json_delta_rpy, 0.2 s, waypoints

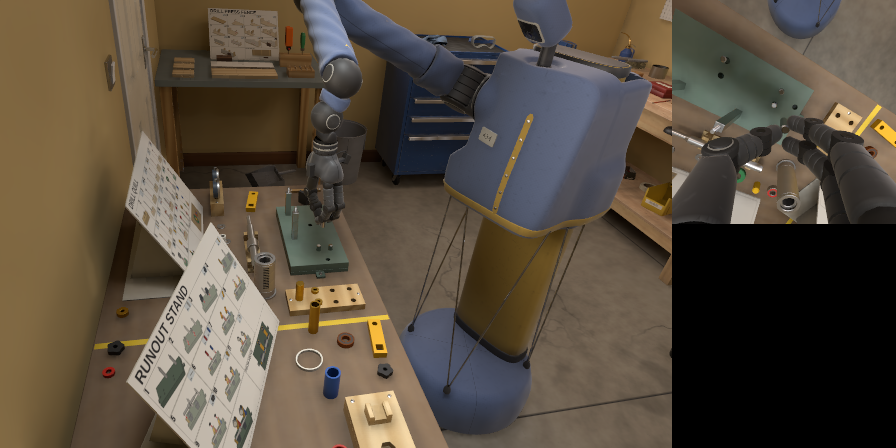R 711 -111 163, 0 4 -100, -4 100 4, 2, tips 0 -13 176, 15 13 178, -15 8 177. Base. Camera 1386 780 845, -53 -65 -53, -80 59 8

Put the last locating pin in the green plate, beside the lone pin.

{"arm": {"position": {"x": -17.2, "y": -41.5, "z": 18.6}, "rotation": {"roll": 0.4, "pitch": 0.7, "yaw": -5.1}, "grip": 0.00, "thumb": {"thumb_x": 0.0, "thumb_y": 3.2, "thumb_z": -1.5}, "index": {"index_x": 0.0, "index_y": -4.7, "index_z": -1.9}, "middle": {"middle_x": 0.0, "middle_y": -0.3, "middle_z": -0.1}}, "base": {"forward": -0.1, "left": -0.2, "turn_left": 0.0}}
